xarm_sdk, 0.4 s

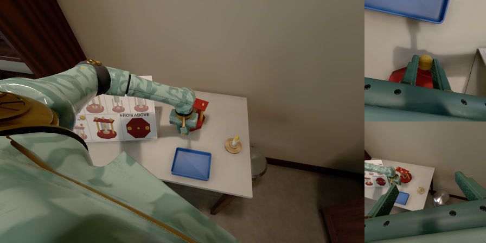R 374 -202 1448, 62 60 -50, 74 -67 11, 110. L 424 284 863, -1 0 -100, -39 92 0, 25. Base. Head 37 53. Camera 91 44 1489, 48 36 -80, 60 -80 0
right.set_servo_cartesian([374.4, -202.1, 1447.8, 167.1, -59.1, 59.0])
right.set_gripper_position(850)
left.set_servo_cartesian([424.2, 284.1, 862.6, 179.8, -0.3, -156.8])
left.set_gripper_position(197)
base.move(0.0, 0.0, 0.0)
head.move(36.5, 53.2)

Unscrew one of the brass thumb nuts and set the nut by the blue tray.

right.set_servo_cartesian([374.5, -202.2, 1447.7, 167.1, -59.1, 59.1])
left.set_servo_cartesian([411.2, 285.9, 822.0, 179.8, 0.1, -167.9])
left.set_gripper_position(0)
